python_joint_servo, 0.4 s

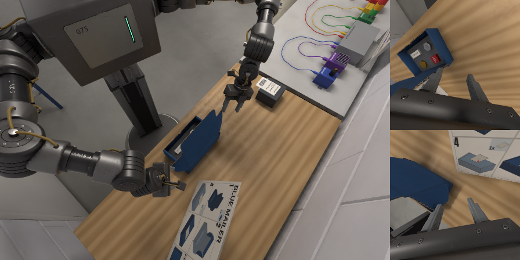R joints 97 10 -121 75 -45 26 104, 583 -48 178, -10 33 -94, 84 -48 -26, 58. L joints 96 62 -114 117 -53 1 120, 455 329 179, 11 -33 -94, 38 89 -26, 57. Torso joints 879. Base. Camera 776 -47 927, -38 22 -90, 53 85 -2
right.servo_j([1.689, 0.167, -2.114, 1.306, -0.794, 0.460, 1.822])
right.gripper.move(0.058)
left.servo_j([1.670, 1.090, -1.984, 2.034, -0.927, 0.015, 2.103])
left.gripper.move(0.057)
torso.move(0.879)
base.move(0.000, 0.000, 0.000)

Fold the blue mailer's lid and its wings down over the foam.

right.servo_j([1.657, 0.208, -2.088, 1.442, -0.691, 0.403, 1.631])
right.gripper.move(0.059)
left.servo_j([1.587, 1.088, -1.960, 2.115, -0.799, -0.054, 1.866])
left.gripper.move(0.058)
